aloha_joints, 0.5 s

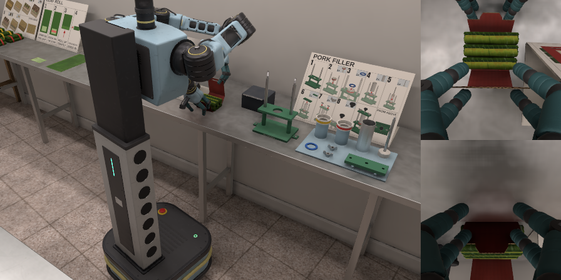R joints 102 -8 -131 119 51 -64 43, 335 34 810, 47 8 -88, -17 98 -1, 49, tips 19 -33 131, 19 33 131, -19 33 131, -19 -33 131. L joints 87 17 -99 67 111 -92 -30, 466 59 898, -40 -7 -92, -18 98 0, 49, tips 19 33 131, 19 -33 131, -19 -33 131, -19 33 131. Torso joints 687. Base. Camera -738 -1045 1639, 61 57 -55, 69 -73 0
[1.514, 0.290, -1.727, 1.176, 1.943, -1.599, -0.528, 0.44, 0.019, 0.033, 0.131, 0.019, -0.033, 0.131, -0.019, -0.033, 0.131, -0.019, 0.033, 0.131, 1.787, -0.136, -2.280, 2.077, 0.896, -1.116, 0.743, 0.44, 0.019, -0.033, 0.131, 0.019, 0.033, 0.131, -0.019, 0.033, 0.131, -0.019, -0.033, 0.131, 0.687, 0.000, 0.000, 0.000]

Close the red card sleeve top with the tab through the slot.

[1.515, 0.363, -1.734, 1.384, 1.938, -1.543, -0.406, 0.44, 0.019, 0.033, 0.131, 0.019, -0.034, 0.131, -0.019, -0.034, 0.131, -0.019, 0.033, 0.132, 1.735, -0.109, -2.266, 2.082, 0.780, -1.230, 0.759, 0.44, 0.019, -0.033, 0.131, 0.019, 0.033, 0.131, -0.019, 0.033, 0.131, -0.019, -0.033, 0.131, 0.686, 0.000, 0.000, 0.000]
